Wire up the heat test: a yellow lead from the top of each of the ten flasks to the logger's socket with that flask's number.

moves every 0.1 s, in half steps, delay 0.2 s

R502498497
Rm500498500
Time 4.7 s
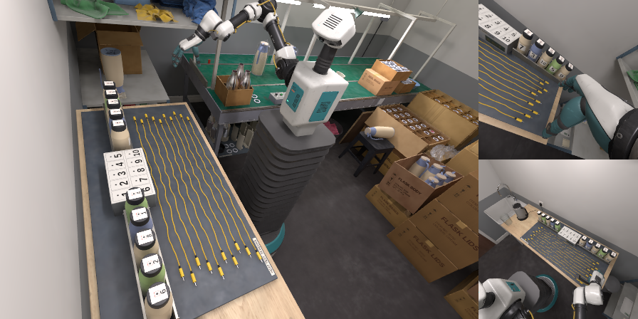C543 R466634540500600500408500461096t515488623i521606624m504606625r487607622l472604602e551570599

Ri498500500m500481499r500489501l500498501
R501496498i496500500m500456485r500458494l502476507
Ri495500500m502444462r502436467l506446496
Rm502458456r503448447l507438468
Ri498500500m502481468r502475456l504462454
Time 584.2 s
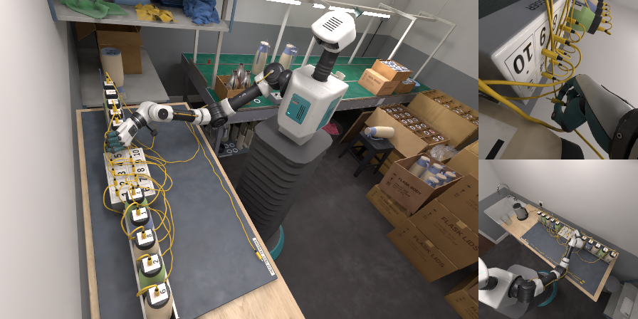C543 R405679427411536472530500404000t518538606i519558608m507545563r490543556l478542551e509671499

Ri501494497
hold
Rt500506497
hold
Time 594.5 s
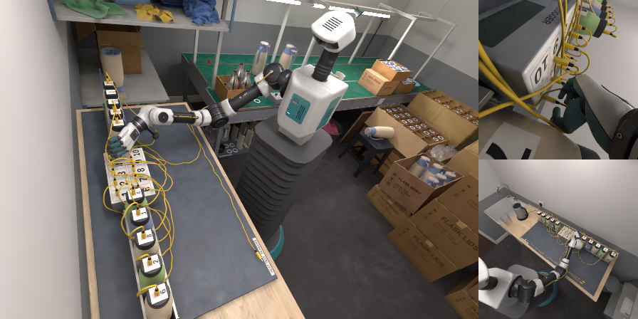C543 R406684428412540473530500405010t517529606i518563607m506544574r490540566l479539559e511672500

hold
Rt500501501
Ri499501501
hold
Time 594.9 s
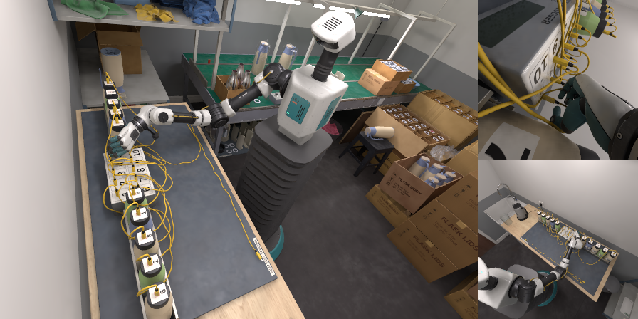C543 R406684428412540473530500405008t517531606i518564608m506544574r490540566l479539559e511672500

R503496499t500504500i500496500
R503500499i501495500
Rt500504500i501495500
Ri501495500
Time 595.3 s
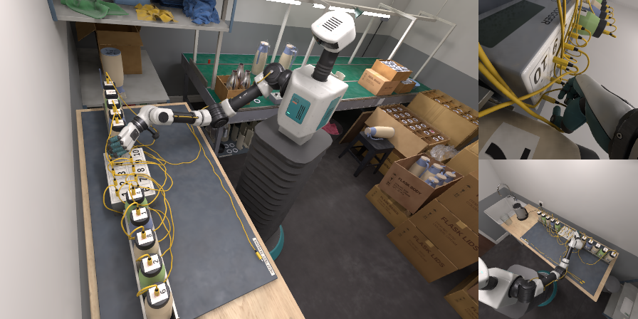C543 R406684428412540473530500405008t517531607i518563608m506544574r490540566l479539559e511672500

Rt500502500i500495500
Rt500497500i500495500
Ri500495500
Rt500500499i500497498
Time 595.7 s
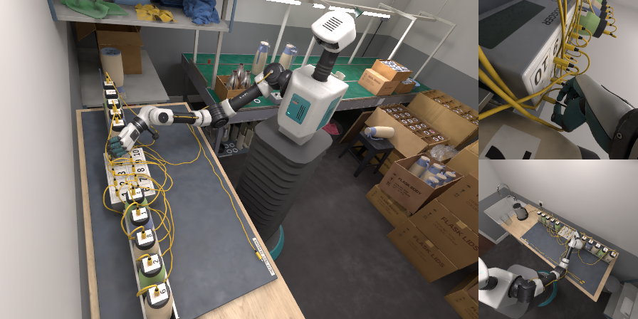C543 R406685427412540473530500405000t517536607i519557608m506544574r490540566l479539559e511672500

Rt501509495i502491494m500500498r500500498l500500499
Rt502518490i503485488m500500497r500500497l500500497
Rt503521487i505480485m500500497
Rt503521487m500500497r500500497
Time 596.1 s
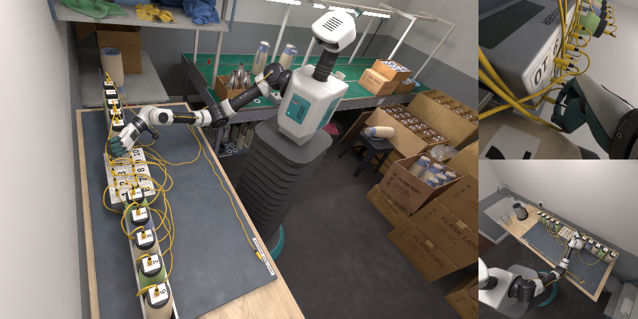C543 R406685427412540473530500405000t518536605i519554608m506543574r490540566l479539559e511672500

Rm500500497r500500497l501501498
Rt503521486i505479483m500500497l501501498
R502496501t503521486i505478483m500500497r500500497l501501498
R502494501m500500497l500500498
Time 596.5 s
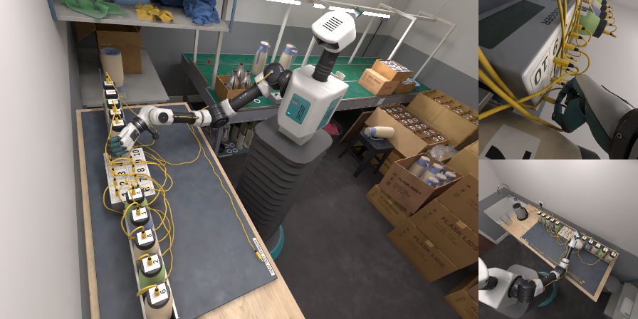C543 R406685427412540473530500404000t517538606i519554608m506544570r490540562l478540556e511672500

R502492501m500500497r500501497l500500498
R502490501t503522485i505477482m500500497l500500498
hold
R502490501t503522485m500501498r500501498l500501498
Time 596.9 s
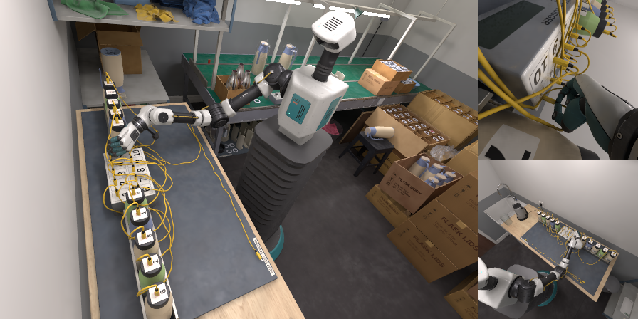C543 R407685427413540473530500405000t517538606i519554609m506544566r490540559l478540553e510672500

R504490501
hold
Rt503522484i506476480r500502499
hold
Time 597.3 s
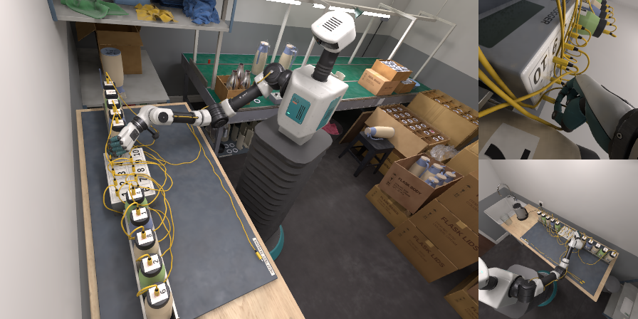C543 R406684428413540473530500405000t518539606i519554610m506544563r490542556l478541551e510672500

hold
R504492500t502520486i505479482m500500501r500500501l500500501
R504494500t501510494i503490491m500500502r500498503l501498502
R504496500t499498499i500504497m500499508r500499505l501498505
R504498500t499492501i499509498m500499506r500498505l501498507
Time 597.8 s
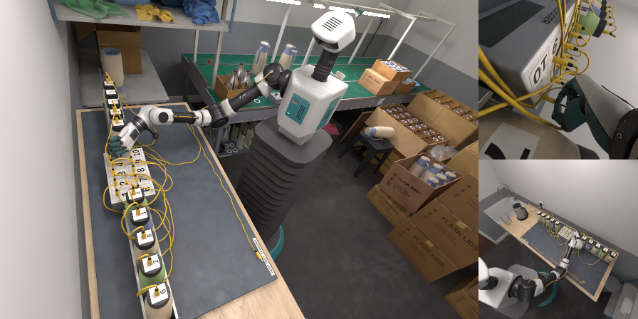C543 R406684428412540473530500404000t518539606i519553610m506545563r490543556l478542551e511673500

R504500500t499491502i499510499l500499506
R504508500t499492501i499509500m500500502r500500502
R503516497i499507501m500500502r500500502
R503526497m500500502l501500501
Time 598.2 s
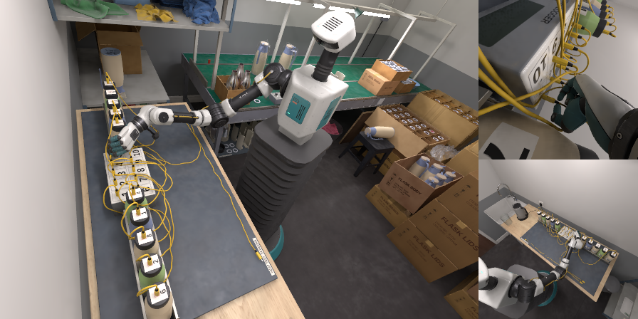C543 R406684428412539473530500404004t518533607i518560607m506543570r490541562l479539558e511672500

R503530497m500500502r500500502
R505530498m500500502r500500502
R504524500m500500502
R504520500t501500500i500501501m500500502
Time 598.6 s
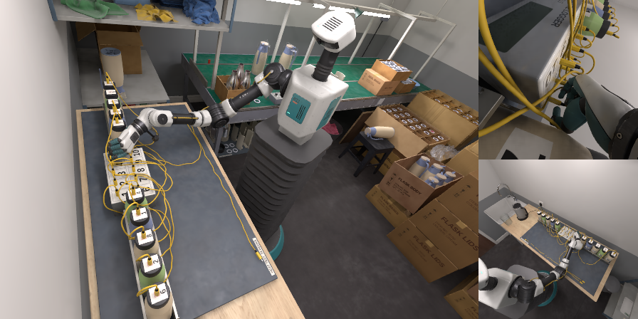C543 R406688428412540472530499405010t517530606i517565607m506543572r490541564l479539559e511673499

R506512500r500499501
R512508502t501501500i500500501
R517506506
R522504508i500499500
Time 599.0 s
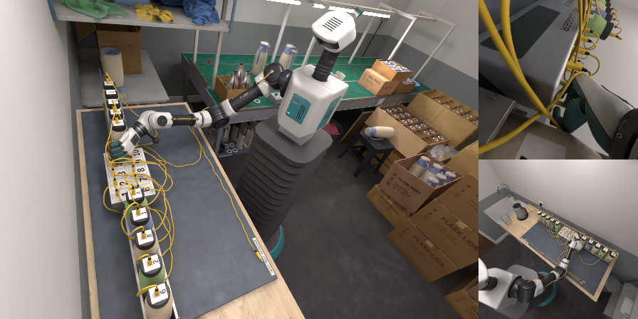C543 R407691428413540472530499405009t517530606i517565608m506543574r490541565l479539559e511673500

R524500509i500498500
R526498510
R523488507
R520474503t500498500
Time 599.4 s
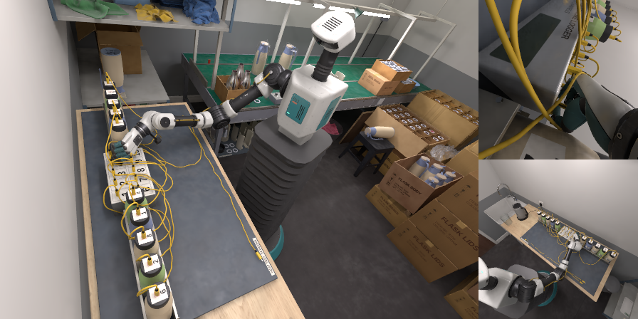C543 R409692429413540473530499405007t518531606i517564608m506543574r490540566l479539559e513675502

R516458502
R512450502i500500499
R506462500t500498500
Rt500499500
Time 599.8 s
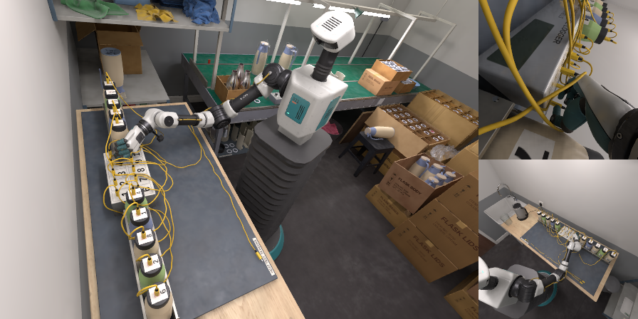C543 R411688430413540473530500405007t518531606i518563608m506543574r490540566l479539559e514676505

Rt500501500
hold
Rt500501500
hold
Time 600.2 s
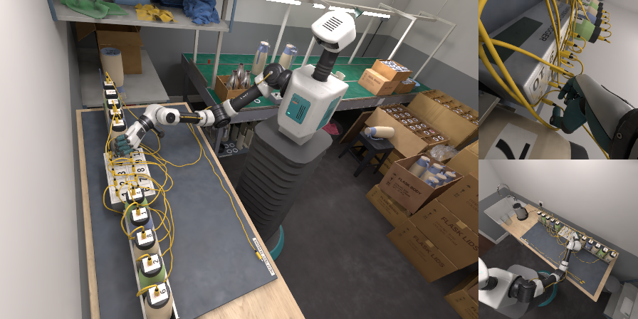C543 R412684430412540473530500405008t518531606i518563607m506543574r490540566l479539559e514676505

hold
R494506493
R485514490
R483516489
R486512491i500500501
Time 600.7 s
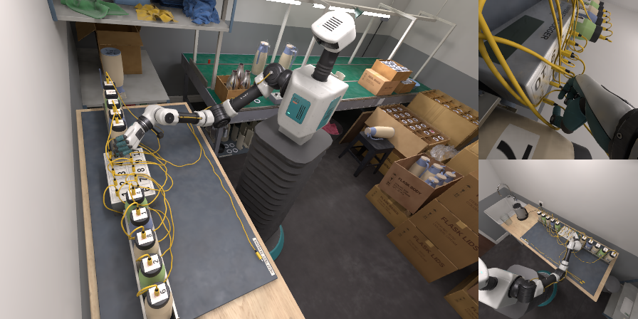C543 R411684430413540473530500405007t518531606i518563607m506543574r490540566l479539559e513675504

R488508493
R488506493
hold
hold
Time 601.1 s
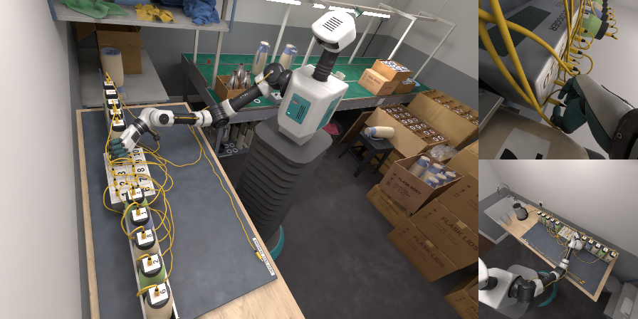C543 R407687428413540472530500405007t518531606i518563608m506543574r490540566l479539559e511673500

hold
hold
Ri500500499
hold
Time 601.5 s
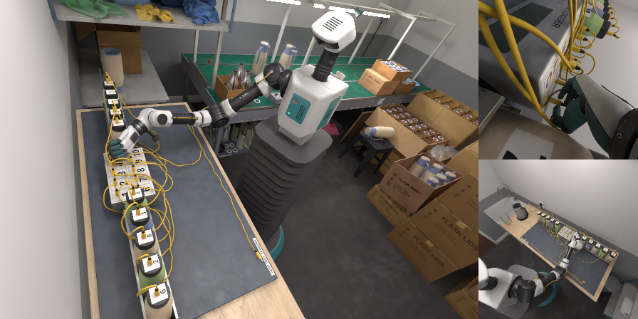C543 R406688428413540472530500405007t518531606i518563608m506543574r490540566l479539559e511672499

Rt500505500i501494499
Ri501495500
hold
Rt500498500i500495500
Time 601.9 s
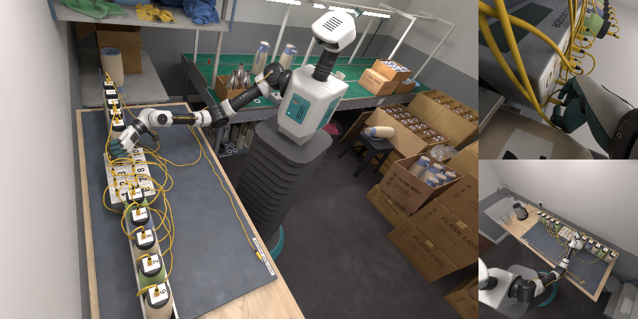C543 R406688428413540472530500405006t518532606i518562607m506543574r490540566l479539559e511672499

Rt500502498i500496498m500500499
Rt501512493i502487492m500500497r500500498l500501498
Rt503522486i505480485r500500497l500500497
Rt503523485i504479484m500500497
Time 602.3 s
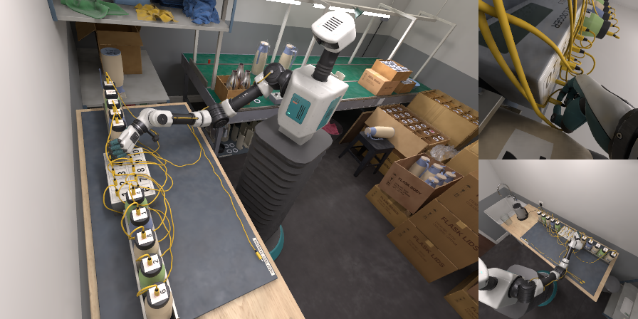C543 R406688427413540472530500405002t518534606i518557608m506543574r490540566l479539559e511673499

Ri502478484m500500497r500500497l501500497
R502496501m500500497r500500497
Rt504520487i505479485m500500497l501501498
Rt504523485i505477483m500500497r500500497l500500498
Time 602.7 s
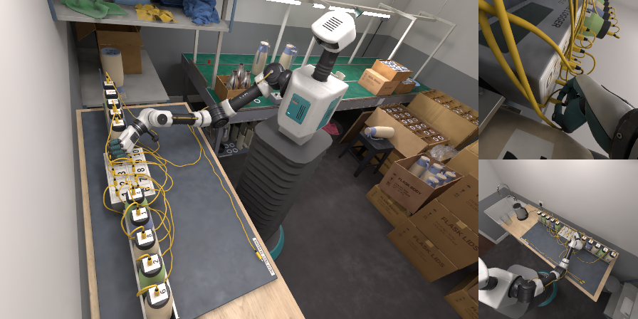C543 R406688427413540472530500405000t517537605i519557608m506543570r491540563l479539556e511673499

Rt504521486i505478484m500500497l500500498
Rt503518490i504481488m500500497r499501497l500500498
Rt502514493i503485491m500500497r499501497l500501498
Rt502511494i503487493m500500497l500501498
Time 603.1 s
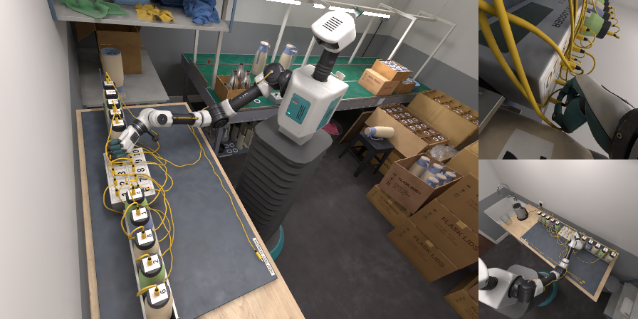C543 R406688427413540472530500405000t517537606i519557608m506543566r491540559l479539553e511672499

Rt502515492i503484490m500501498r500501498
R502498501t503516490i504483489l500501499
R502500501497502501500t503518489i504482488m500502499r500502499
R502504501t503519488i504481486m500501500l500501500
R501506503498500499500t504521486i505479484
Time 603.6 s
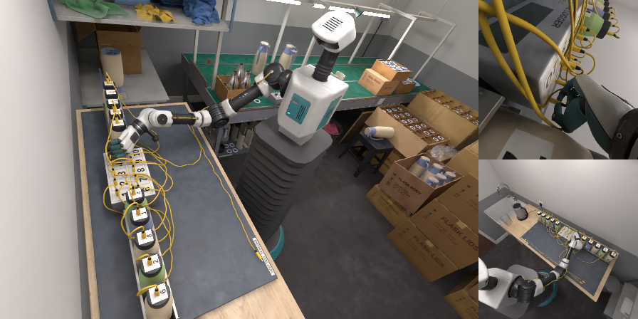C543 R406688427413540472530500405000t517537606i518556608m506544563r490541556l478541551e511673499

R501508503497500497500t504523484i505477482
R501510503495500496500t504524484
R501512503494500498500
R503514503499500504500
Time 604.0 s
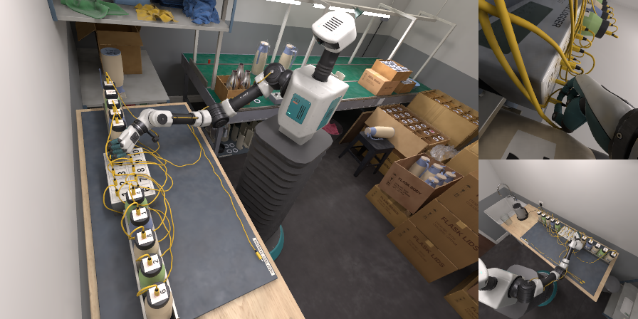C543 R406688428413539472530497405000t517537606i519557608m506545562r490543556l478542551e511672500

R504514501505502510500
R505516498510502508500
R503516497513500500500
R501516498512500492500
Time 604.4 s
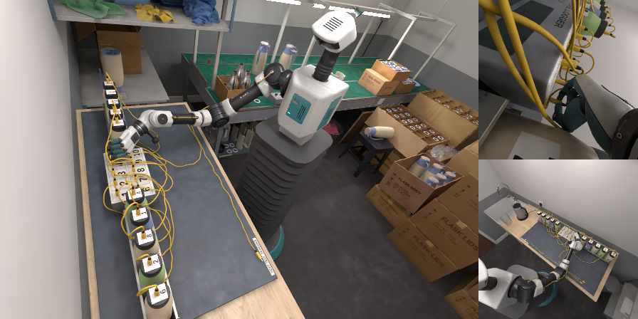C543 R406688428412536471530496405000t516538606i519557609m506545563r490543556l478542551e511673501

R500516500505500487500
R501516503499500491500
R503516503498500499500
R504516501499500504500
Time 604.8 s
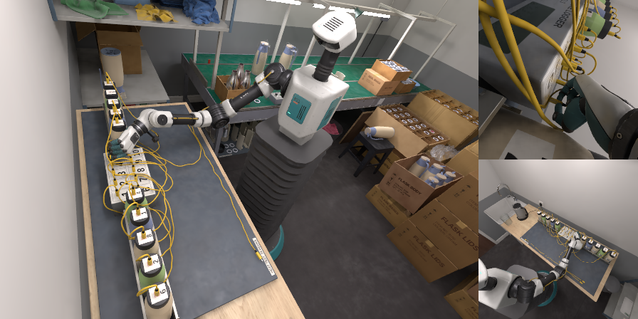C543 R406688427413540473530499405000t516538606i518557609m506545563r490543556l478542551e510672499

hold
hold
hold
R503510499t505521486i505478484m500500501r500500501
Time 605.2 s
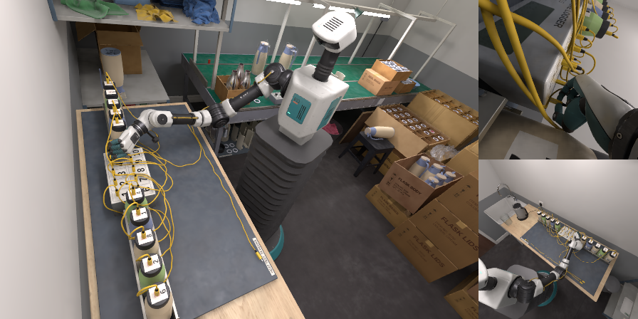C543 R406688428412538471530497405000t516538606i518557609m506545563r490543556l478542551e511673500

R503504499t503511493i502488492m500499505r500498503l501498502
R503500499t502499500i500500498m500501507r500498506l500499505
R504498500t500494502i498505499m500499509r500498509l501498505
Rt500493501i494505498m500499507l500499504
R504498500t500494501i497505499l500500502
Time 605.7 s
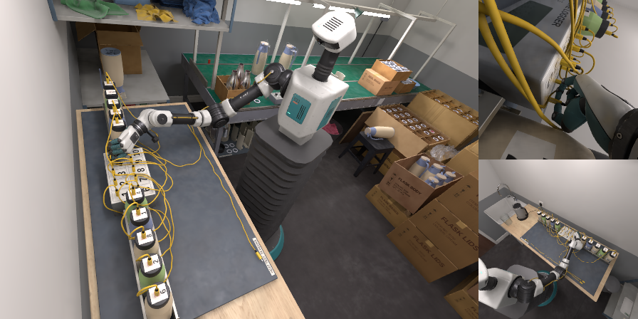C543 R406688427413539471530497405000t518537606i524558609m506544567r490541559l478540553e511672500

R503506497i497503500m500500503l500500502
R503514497i498502500r500500501
R505516498l501499502
R505516498l501500501
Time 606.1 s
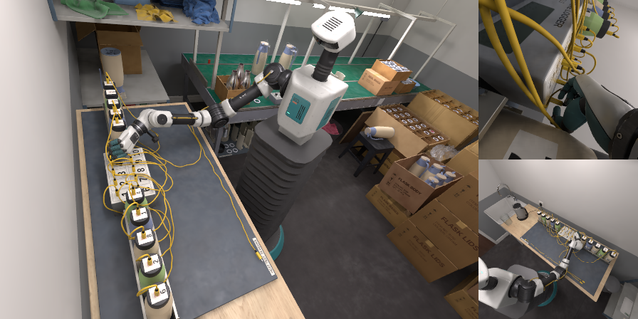C543 R406689428413540472530498405008t517531607i518563607m506543574r490540566l478540557e511673500

R508510501t501500499l500500501
R514506503m499500501l500500501
R519502507i499500501m499500500
R522500510m500500499
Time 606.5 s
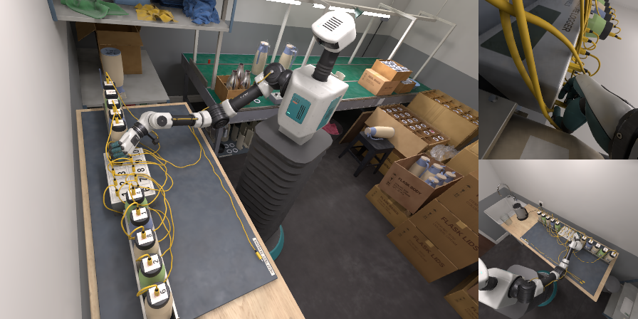C543 R406691427413539471530497405008t517530607i518563607m506544575r490540566l479539559e511673500

R524496509i499498500
R528496511t500500501
R527486508
R524472505
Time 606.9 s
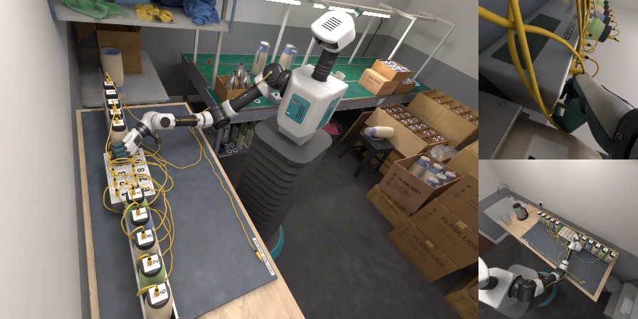C543 R409692429413540472530498405007t518532606i518563608m506544574r490540566l479539560e513675503

R516452502
R509444499t500497500
R503458499t500498500
Rt499500500
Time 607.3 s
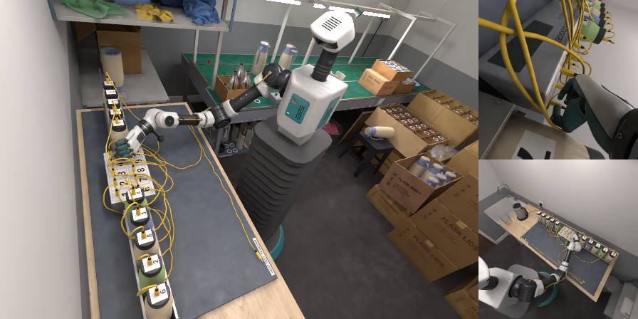C543 R412688430413540472530498405006t518532607i518562608m506544574r490540566l479539560e514677506

hold
Rt500501500i499500500
Ri500501500
Ri500501500
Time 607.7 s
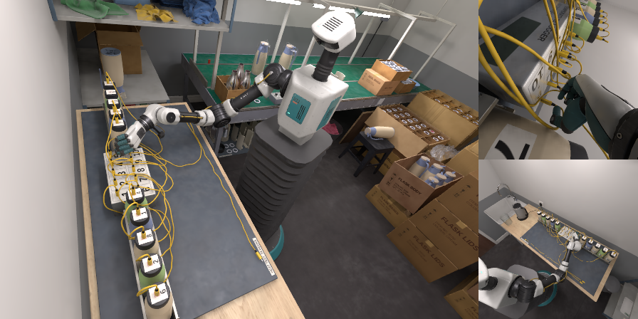C543 R412683430412539472530498405007t518531607i518562608m506544574r490540566l479539560e514676505

Ri500499500
Ri500499500
R495494496
R482490491
R475488488
R475492488
R480496490
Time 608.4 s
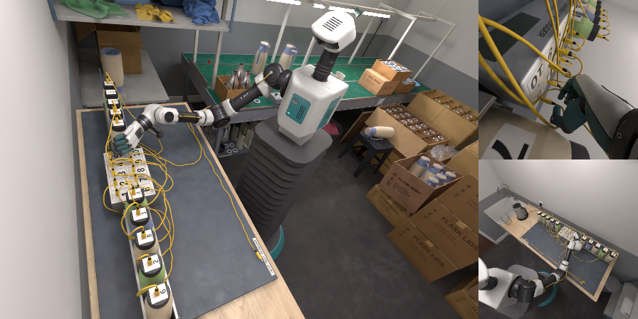C543 R410683429412539472530498405006t518532607i518562608m506544574r490540566l479539560e512674504

R488498491
R494504493
R500514494
R504522495
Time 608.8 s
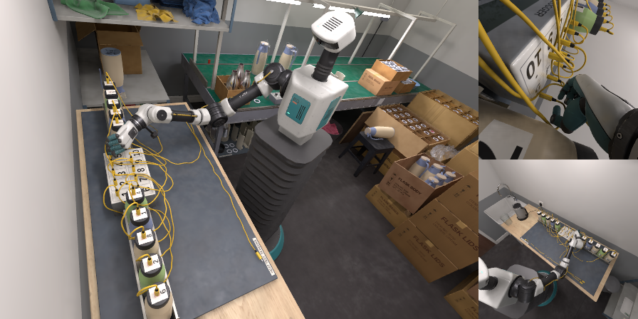C543 R405682427413539472530498405006t518532607i518562608m506544574r490540566l479539560e509671499

R506530496
R505534498i500501500
R507538498m500500501
R505538498
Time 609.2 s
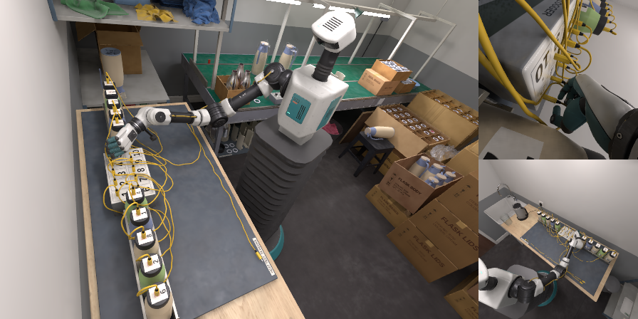C543 R404685426412539471530497405006t518532607i518562608m506544574r490540566l479539560e509671498

R501524496
R504518495i500503501
R507512498
R512506502
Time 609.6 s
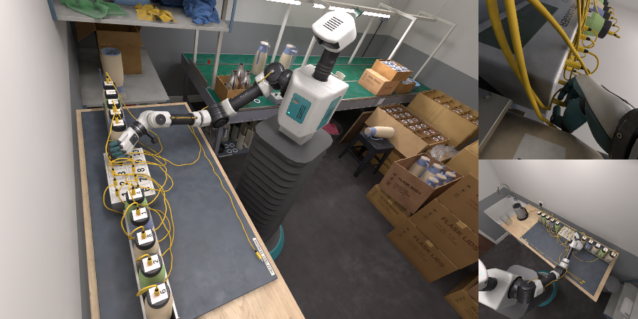C543 R405690427413539471530497405005t518532607i518560607m506543574r490540566l479539560e510672499

R517502506502502501500i500503501
R524500511
R533500515i500503501
R534492513
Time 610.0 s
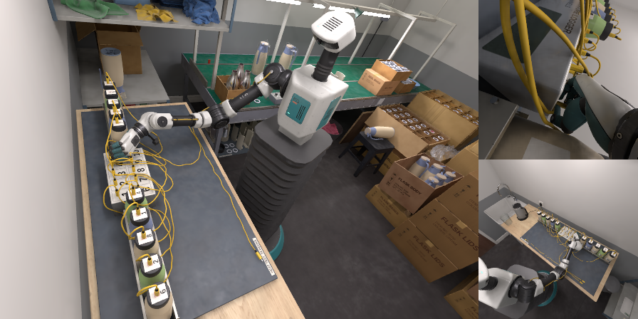C543 R407692427413539471530498405006t518532606i518562607m506544575r490540566l479539560e512674500

R527480508i499501501
R522462504t500497500
R515442499i499501500
R509448499t499497500m500500499
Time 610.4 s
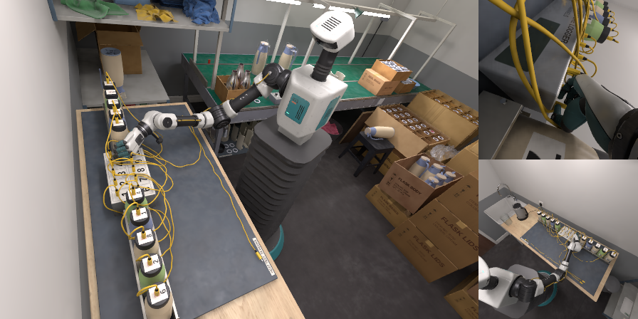C543 R410691430413540472530498404004t518534606i518563608m506544575r490540566l479539560e514677505

Rt500499500i500500499
R502488501
Rt500501500i500499499
Ri500499500
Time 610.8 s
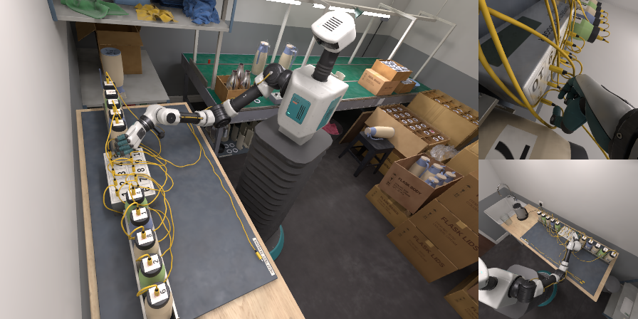C543 R412683430412539472530498405008t517531606i518564608m506544574r490540566l479539560e514676505

R502498501
Ri500499500
R504492500
R512474502
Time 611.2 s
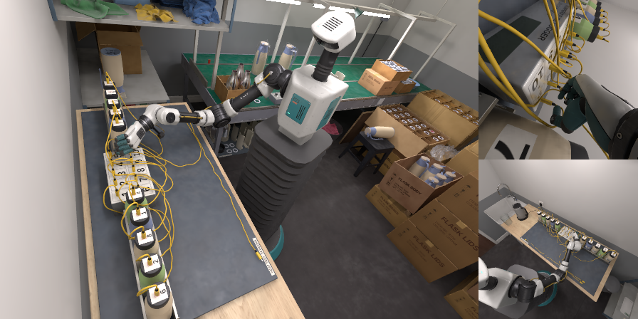C543 R412683430412539472530498405007t518532606i518563608m506544574r490540566l479539560e514676505

R519454505m500500501
R523434507
R523426507
R516448504
